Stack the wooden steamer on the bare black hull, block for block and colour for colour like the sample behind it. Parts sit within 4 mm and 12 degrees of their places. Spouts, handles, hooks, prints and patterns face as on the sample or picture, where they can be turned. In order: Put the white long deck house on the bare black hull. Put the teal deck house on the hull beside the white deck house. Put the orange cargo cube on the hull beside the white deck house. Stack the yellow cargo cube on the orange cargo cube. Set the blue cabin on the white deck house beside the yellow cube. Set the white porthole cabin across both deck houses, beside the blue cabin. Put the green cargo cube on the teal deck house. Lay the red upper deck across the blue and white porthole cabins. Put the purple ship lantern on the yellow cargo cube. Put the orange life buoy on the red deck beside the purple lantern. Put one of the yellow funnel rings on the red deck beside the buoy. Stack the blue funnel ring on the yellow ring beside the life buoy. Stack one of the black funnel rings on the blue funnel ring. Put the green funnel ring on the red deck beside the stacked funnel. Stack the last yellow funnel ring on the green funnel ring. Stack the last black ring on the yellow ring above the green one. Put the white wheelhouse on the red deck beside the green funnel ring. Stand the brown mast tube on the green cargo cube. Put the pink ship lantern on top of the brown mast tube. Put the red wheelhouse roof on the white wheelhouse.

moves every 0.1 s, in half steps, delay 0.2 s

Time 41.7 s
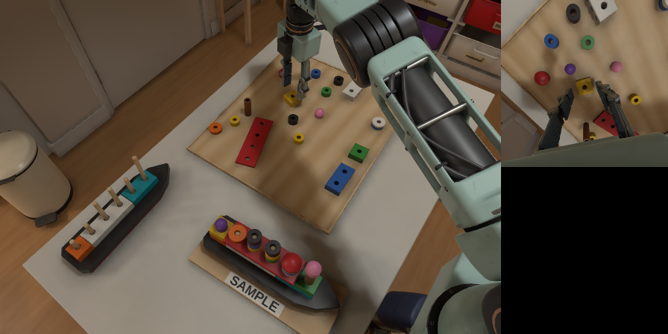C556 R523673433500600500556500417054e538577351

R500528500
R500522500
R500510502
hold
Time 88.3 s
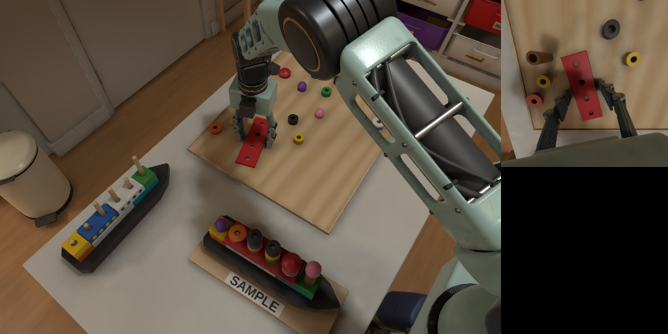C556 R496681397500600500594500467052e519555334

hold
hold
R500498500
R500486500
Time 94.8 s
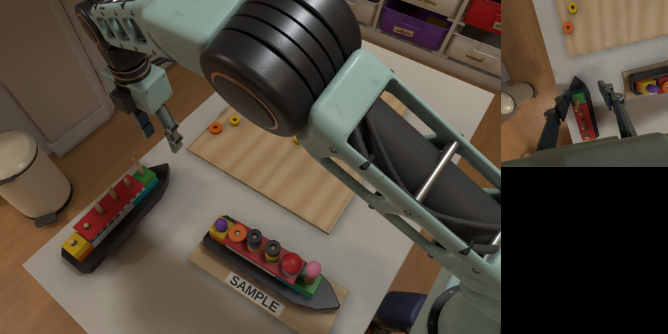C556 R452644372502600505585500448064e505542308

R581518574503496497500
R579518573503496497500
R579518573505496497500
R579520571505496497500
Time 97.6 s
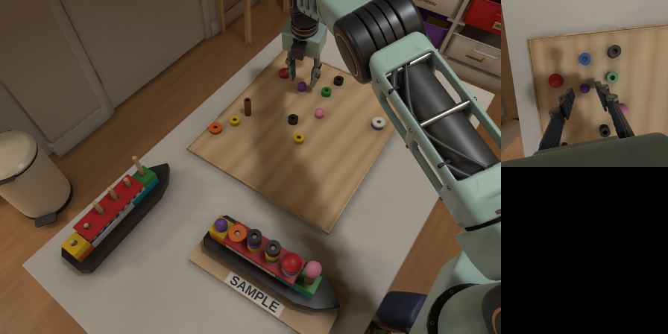C556 R530676444508598518591500458042e538576351

R500512500
hold
hold
hold
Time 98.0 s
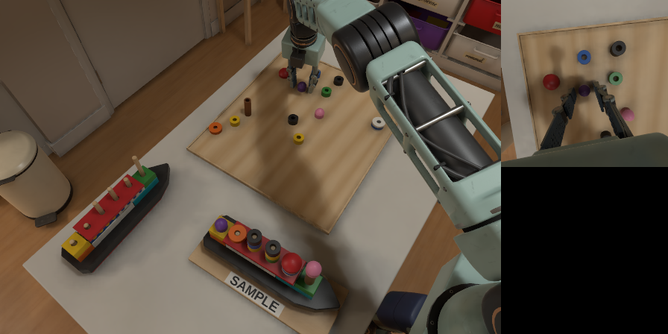C556 R530680444508598518591500458042e538578352

R498500500500500500470
hold
R500500500
hold
hold
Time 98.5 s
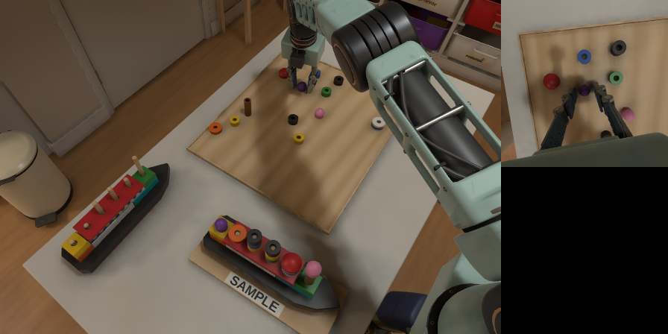C556 R530680444508598518591500458028e538578352

hold
R500498500
R500486500
R499472498
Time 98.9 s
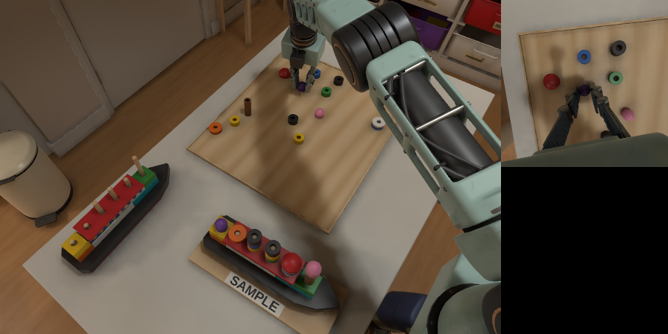C556 R530680444508598518591500458024e538578352

R487456486500496500500
R470448472500492500500
R449450455499484498500
R437460439499474498500
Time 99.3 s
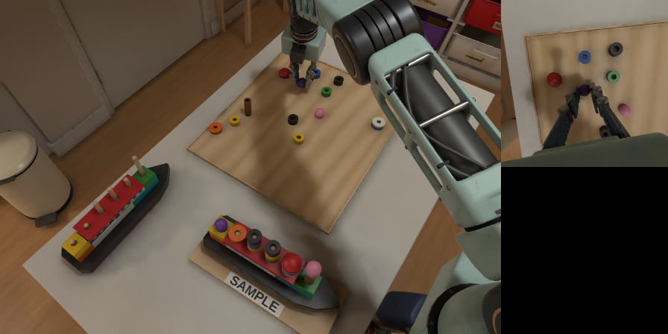C556 R528673442507598519592501460024e536568349

R437470437498468500500
R442474442498464500500
R448480452498462500500
R450482453500462502500
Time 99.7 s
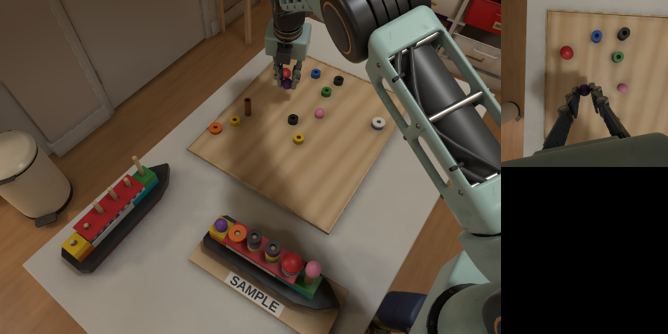C556 R514664428504598520599500483024e529553340

R450484453500464502500
R454484454498464500500
R451484455498462500500
R449482455500462500500
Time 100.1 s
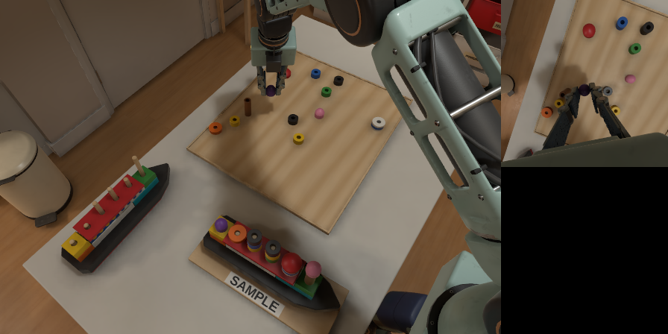C556 R504661419498598520600500508024e529544334

R450484453500462500500
R450486453498464500500
R452486453498462500500
R452484453498462501500
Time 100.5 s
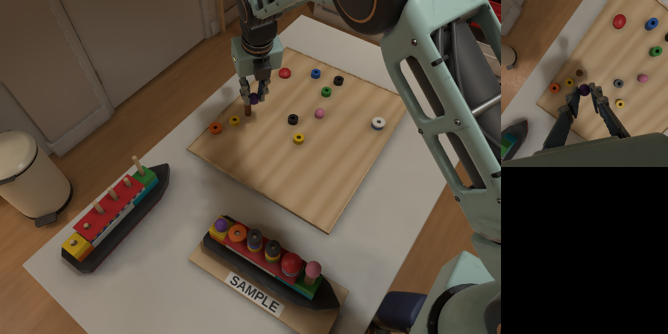C556 R492657407492598519592499540024e529538330

R452484453498464501500
R452484453500464500500
R450486453500462500500
R452484453498464500500
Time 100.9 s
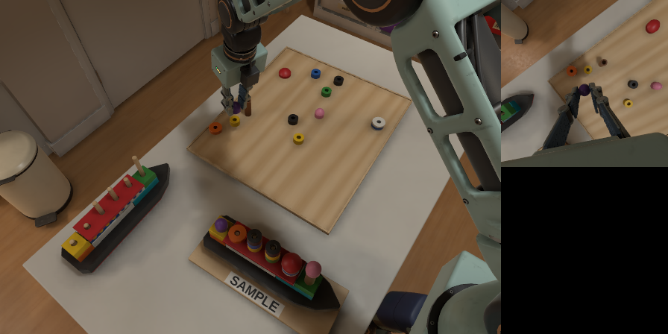C556 R483654398488598516579500561024e529534326

R452484453498464500500
R452486453500462502500
R450486453500462502500
R452484453500464500500
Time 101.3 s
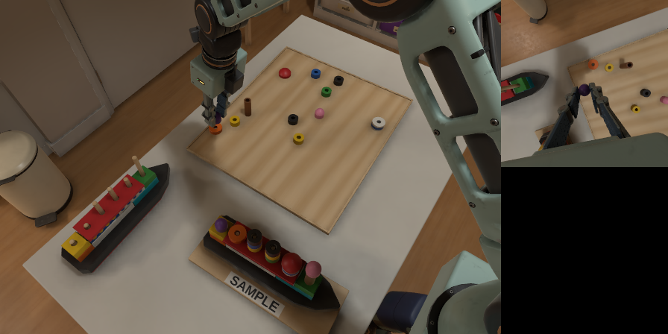C556 R472650388484598512558500581024e529532324

R450484453500464500500
R450484453498462500500
R452486453498462500500
R450486453500462502500
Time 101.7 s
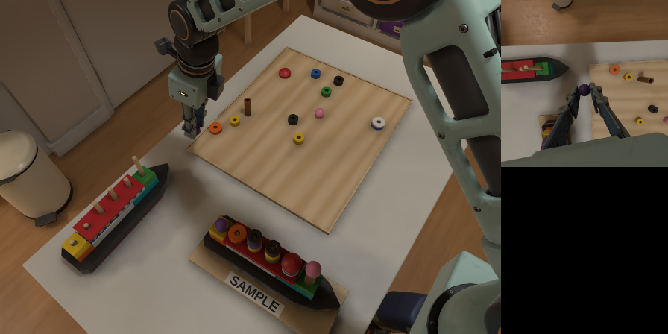C556 R460646376481598506530500595024e528531322

R450484453500462502500
R454486454500464500500
R452488453500464500500
R450490453500464502500
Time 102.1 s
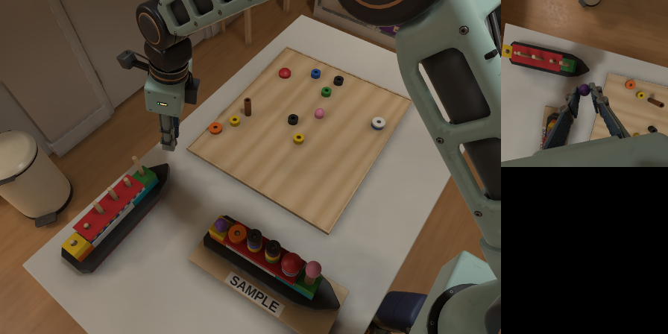C556 R450643367480598501505500600024e525532321

R450494451500462500500
R450498451500462500500
R450498453500464500500
R450502453500464502500
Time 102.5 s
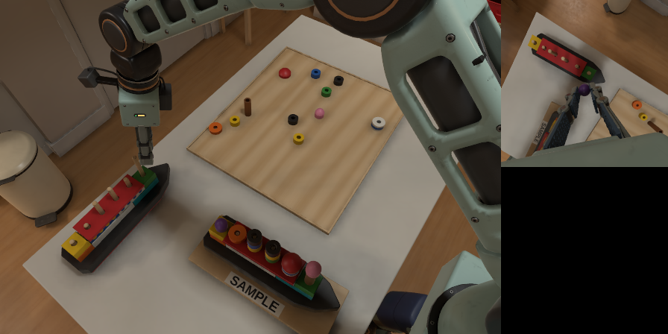C556 R439642356481598496476500597024e521535320

R450504453500464502500
R450508451500462500500
R452508451500462500500
R450510451500464502500
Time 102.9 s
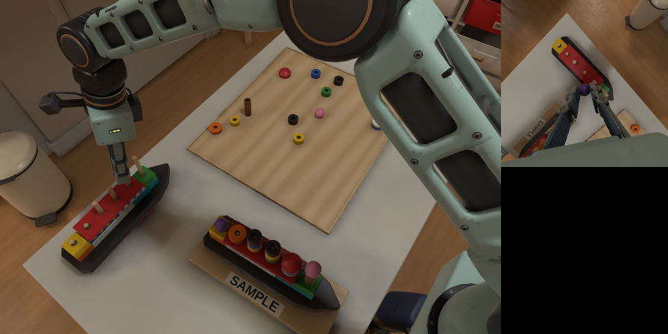C556 R428642345483598490450500587024e514541319

R447512450500464500500
R444516445500466500500
R448520450500472500500
R453526455500480502500
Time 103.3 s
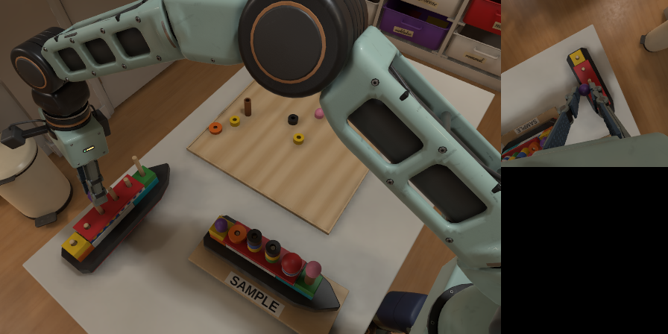C556 R417644334486598486428500569024e505551316

R457538458500486502500
R460548461500490502500
R473546475
R488532489
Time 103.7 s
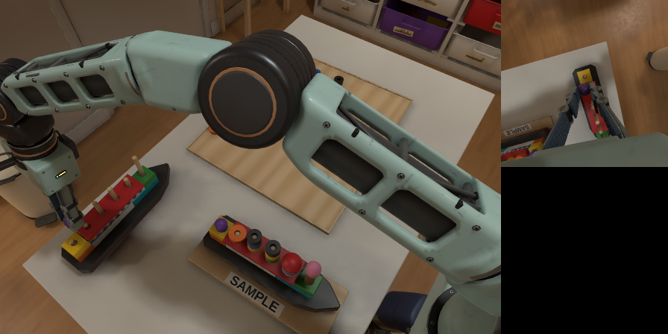C556 R407651324488598484418500558024e496563312

R497514497
R500504500500500500500
R500500500
hold
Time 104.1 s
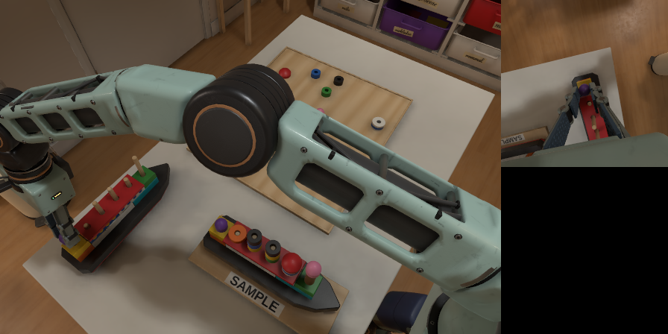C556 R404657321488598483418500557024e495566311

R500502500
R500508502502500499500
R500514502
R500518500
R500518500
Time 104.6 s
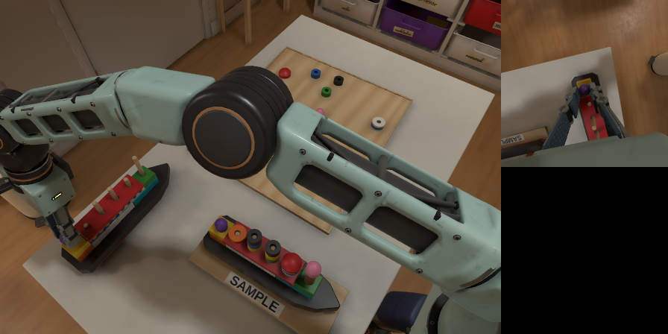C556 R404659321489598484418500557024e494567310

R500518500
R500516500
R500510500
hold
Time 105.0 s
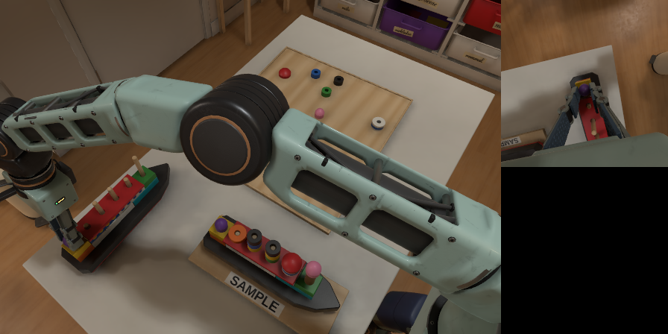C556 R404662321489598484418500557024e493569310

hold
R500502500500500500527
hold
hold
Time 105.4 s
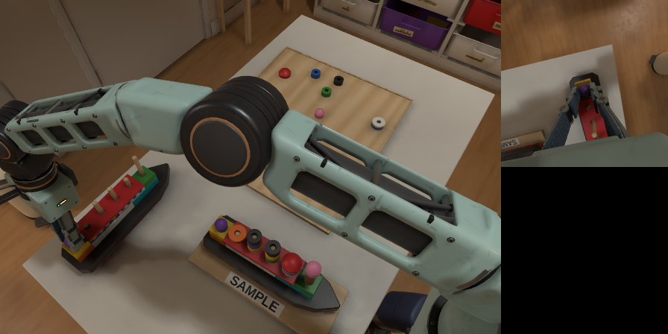C556 R404663321489598484418500557028e493569311

hold
hold
hold
R500492500
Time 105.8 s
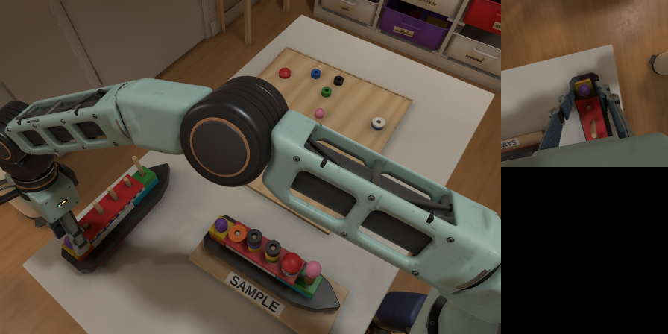C556 R404663322489598484418500557052e493570311

R500480500
R502462500
R503444503
R509438515
R521446530500502498500
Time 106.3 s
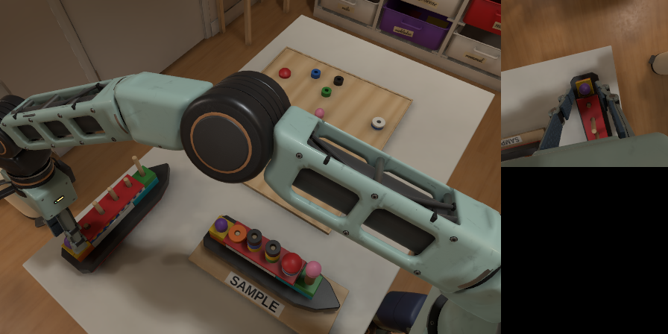C556 R405656322489598485418499557052e495565310

R537462550
R551474568503502497500
R560478581505504497500
R564480584505506497500
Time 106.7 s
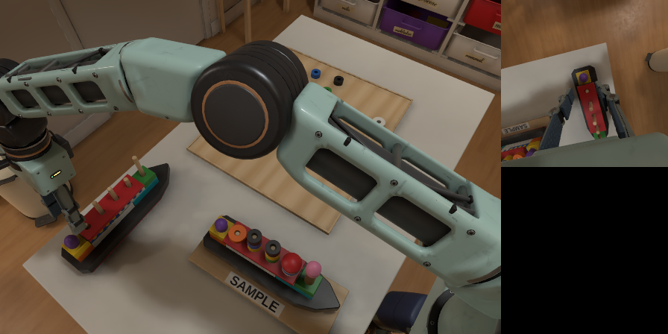C556 R410647330489598485418500558052e500557315

R564484584503506495500
R564486584503504495500
R562490581505504495500
R564496582505506495500
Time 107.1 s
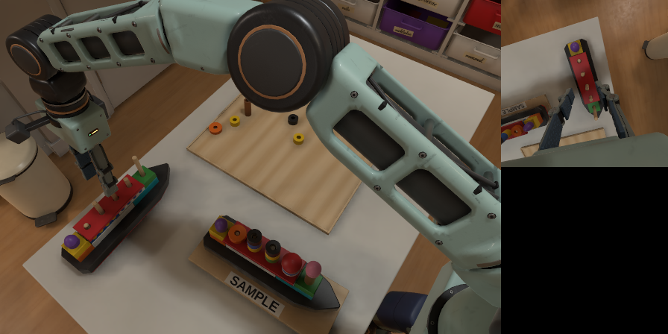C556 R424643348492599489421500561052e509551322

R559502576505506497500
R551504568503504497500
R548510565503504497500
R546526563505504497500
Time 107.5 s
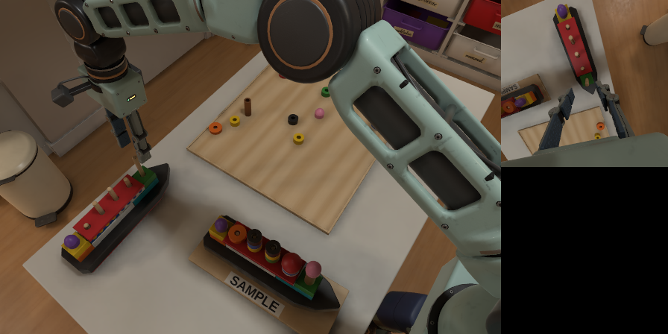C556 R438642366493600493423500564052e515550328

R551536568505504495500
R556540572503506495500
R559544576505506495500
R559544576505504497500
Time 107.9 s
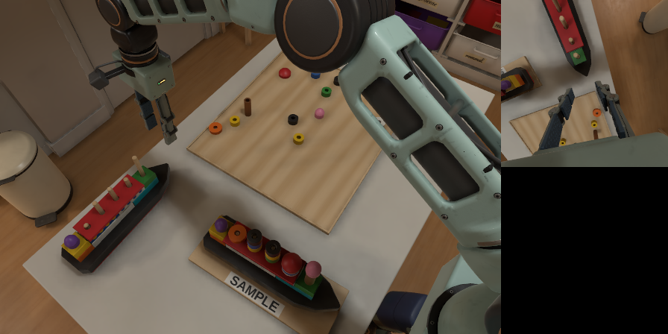C556 R449648381496600496425500566052e519555334

R557544578505504497500
R557546578505504497500
R552550566503504497500
R540554553
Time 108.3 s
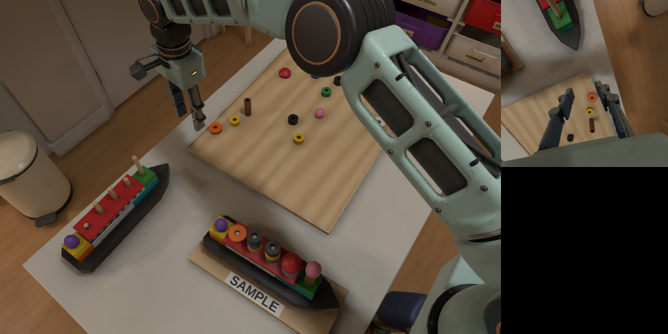C556 R463659400499600499428500569052e523564340

R524550535
R512540517
R503524505
R500510502
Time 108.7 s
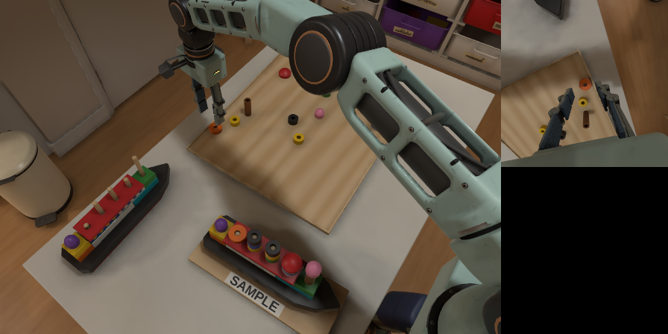C556 R469669408500600499429501570052e524575344

hold
hold
hold
R500510498
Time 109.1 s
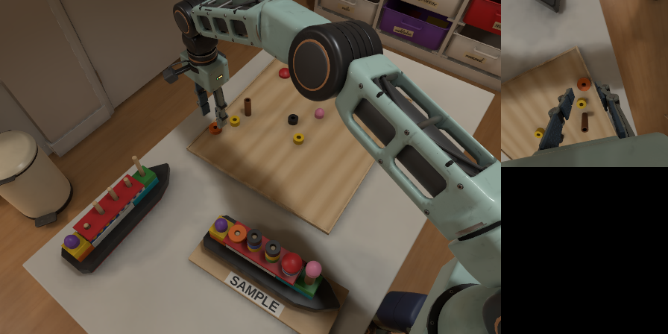C556 R470671408500600499429500570052e524576344

R500520498
R500530498
R499534498502500500500
R499530498
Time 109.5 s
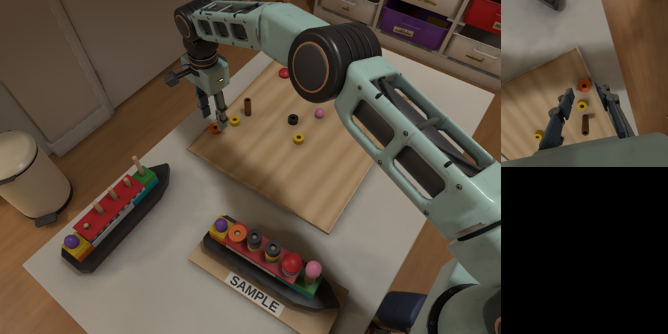C556 R470676408500600500429500570052e523578344

R500520500
R500510500
R500504500
hold
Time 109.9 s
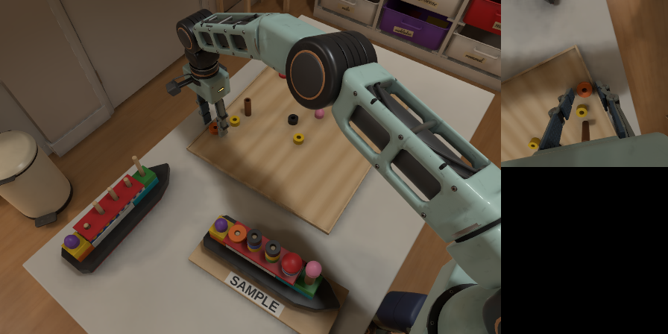C556 R470680408500600500429500570052e523580344

hold
R500500500500500500470
hold
hold
hold
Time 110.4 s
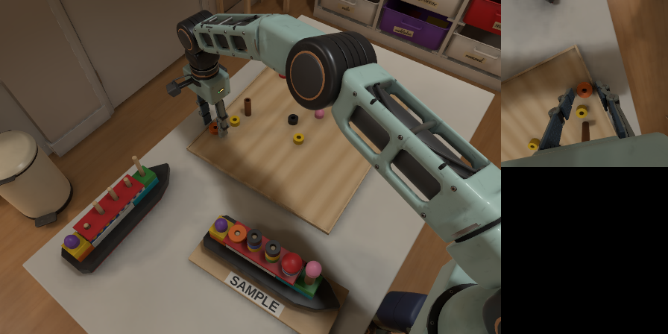C556 R470680408500600500429500570043e523581344

hold
hold
R500498500
R500486500
